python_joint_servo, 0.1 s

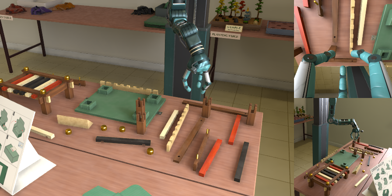R joints -28 -12 108 22 -63 143, 319 167 892, 0 -1 -100, -50 -87 1, 49, tips 0 -33 152, 29 17 152, -29 17 152. Torso joints 835. Base. Camera 1479 405 1466, -82 -33 -47, -38 93 0
arm.servo_j([-0.485, -0.201, 1.886, 0.388, -1.104, 2.502])
arm.gripper.move(0.049)
arm.move_thumb(0.000, -0.033, 0.152)
arm.move_index(0.029, 0.017, 0.152)
arm.move_middle(-0.029, 0.017, 0.152)
torso.move(0.835)
base.move(0.000, 0.000, 0.000)

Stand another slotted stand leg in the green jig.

arm.servo_j([-0.692, -0.195, 1.843, 0.201, -0.979, 2.821])
arm.move_index(0.029, 0.016, 0.152)
